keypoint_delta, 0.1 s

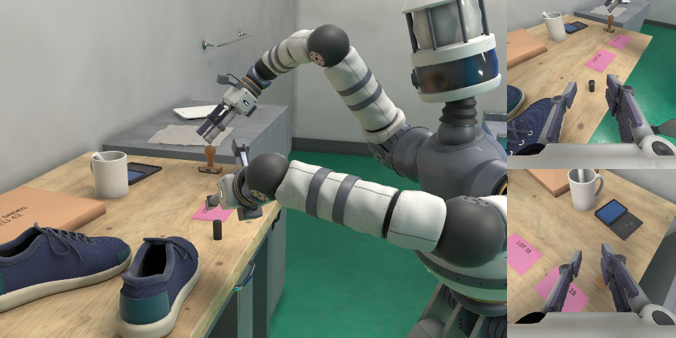R -114 357 1338, -66 71 -24, -38 -4 92, 33. L -47 370 909, -30 50 81, 94 0 35, 50. Camera 1376, 0 32 95, 100 0 0

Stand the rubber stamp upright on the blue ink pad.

R508502502495499492493497532 L500500500500500500500500500
